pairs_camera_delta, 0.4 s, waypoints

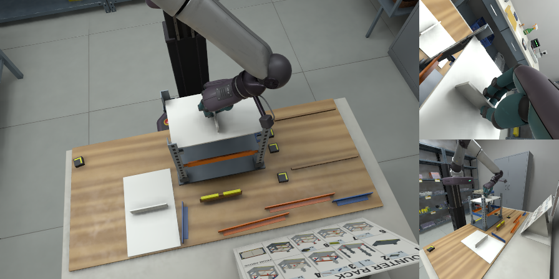R 13 -79 855, -9 17 98, -98 17 -12, 0, tips 14 40 124, 23 55 125, 6 55 125, -10 43 56, -22 42 51. Base. Camera 992, -5 -47 -88

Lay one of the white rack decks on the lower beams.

position x=+0 y=+3 z=+7 rotation rx=+0.0 ry=+0.4 rz=+0.3 grip=-1 thumb thumb_x=+1 thumb_y=+14 thumb_z=-6 index index_x=-1 index_y=-7 index_z=-3 middle middle_x=+0 middle_y=-8 middle_z=-4 ring ring_x=+0 ring_y=+0 ring_z=+0 little little_x=+0 little_y=+0 little_z=+0 | base forward=+0 left=+0 turn_left=+0.0
